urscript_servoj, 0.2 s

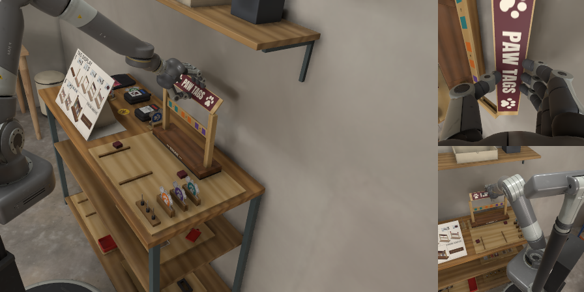R joints -25 23 -47 114 -67 -8 87, 718 -211 333, 73 -32 -61, 55 -26 79, 40, tips 0 -32 174, 30 31 180, 0 31 179, -30 31 179. Torso joints 829. Base. Camera -377 -841 937, 75 33 -57, 47 -88 10
servoj([-0.4364, 0.3928, -0.8213, 1.9876, -1.1626, -0.1436, 1.5189])
rq_move(188)
set_thumb([0.000, -0.032, 0.174])
set_index([0.030, 0.031, 0.180])
set_middle([0.000, 0.031, 0.179])
set_ring([-0.030, 0.031, 0.179])
set_torso([0.829])
set_base([0.000, 0.000, 0.0000])

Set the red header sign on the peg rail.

servoj([-0.6056, 0.4919, -1.0291, 2.0258, -0.8783, -0.2741, 1.3894])
rq_move(213)
set_thumb([0.000, 0.009, 0.155])
set_index([0.030, 0.001, 0.169])
set_middle([0.000, 0.005, 0.169])
set_ring([-0.030, 0.003, 0.169])
